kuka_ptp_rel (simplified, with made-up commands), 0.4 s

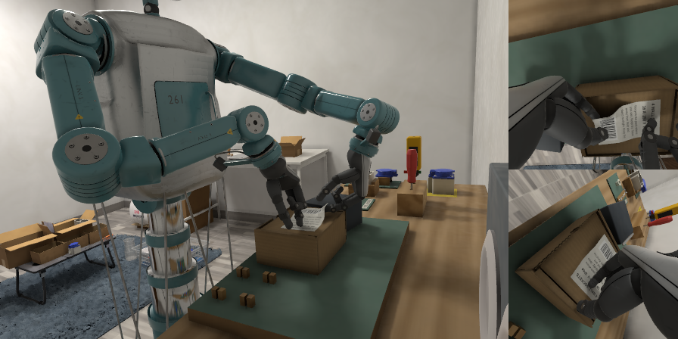R joints 39 26 -60 109 36 -72 -28, 420 -59 901, 33 -24 -91, 12 97 -21, 14, tips 15 27 125, 15 69 125, 6 43 75. L joints 68 5 -73 40 83 -95 68, 453 50 914, -76 -45 -46, -33 -35 88, 6, tips 15 -32 125, 15 -63 126, 7 -44 74. Torso joints 391. Base. Camera 701 -682 1139, -50 85 -18, 87 49 -8

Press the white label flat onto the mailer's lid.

R: PTP_REL {A1 0.20, A2 0.54, A3 0.39, A4 2.30, A5 0.53, A6 -1.60, A7 0.92}
R: GRIP(16.9)
R: SET_index({index_x 0.1, index_y -1.9, index_z 0.5})
L: PTP_REL {A1 0.45, A2 5.30, A3 1.19, A4 5.79, A5 0.37, A6 -2.37, A7 0.59}
L: GRIP(5.9)
L: SET_index({index_x 0.4, index_y 1.5, index_z -0.6})
